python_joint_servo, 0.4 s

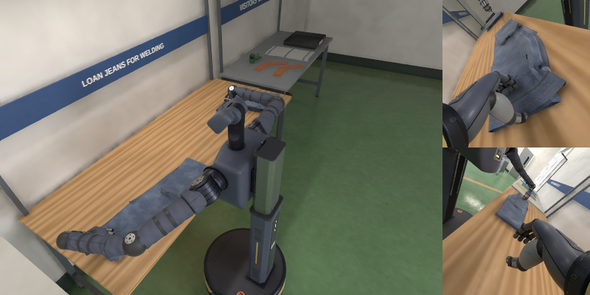R joints 54 89 -53 90 141 -90 -89, 390 -420 163, 0 26 -97, 0 97 26, 46, tips 15 16 124, 21 77 125, 4 77 126, -12 78 122, -27 79 109. L joints 54 68 -55 51 119 -97 -109, 457 525 21, 0 -9 -100, 0 100 -9, 62, tips 15 -8 124, 21 -85 126, 4 -86 125, -12 -86 122, -28 -88 109. Torso joints 623. Base. Camera -436 824 1184, 44 -64 -63, -84 -54 -4
right.servo_j([0.935, 1.554, -0.921, 1.569, 2.464, -1.571, -1.555])
right.gripper.move(0.046)
right.move_thumb(0.015, 0.016, 0.124)
right.move_index(0.021, 0.077, 0.125)
right.move_middle(0.004, 0.077, 0.126)
right.move_ring(-0.012, 0.078, 0.122)
right.move_little(-0.027, 0.079, 0.109)
left.servo_j([0.937, 1.181, -0.961, 0.898, 2.072, -1.698, -1.910])
left.gripper.move(0.062)
left.move_thumb(0.015, -0.008, 0.124)
left.move_index(0.021, -0.085, 0.126)
left.move_middle(0.004, -0.086, 0.125)
left.move_ring(-0.012, -0.086, 0.122)
left.move_little(-0.028, -0.088, 0.109)
torso.move(0.623)
base.move(0.000, 0.000, 0.000)

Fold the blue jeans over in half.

right.servo_j([0.936, 1.552, -0.920, 1.569, 2.463, -1.571, -1.552])
right.move_thumb(0.015, 0.016, 0.125)
right.move_index(0.021, 0.078, 0.125)
right.move_middle(0.004, 0.078, 0.125)
left.servo_j([0.930, 1.175, -0.961, 0.889, 2.070, -1.692, -1.920])
left.gripper.move(0.056)
left.move_thumb(0.015, -0.013, 0.124)
left.move_index(0.021, -0.082, 0.126)
left.move_middle(0.004, -0.082, 0.125)
left.move_ring(-0.013, -0.082, 0.122)
left.move_little(-0.028, -0.084, 0.109)
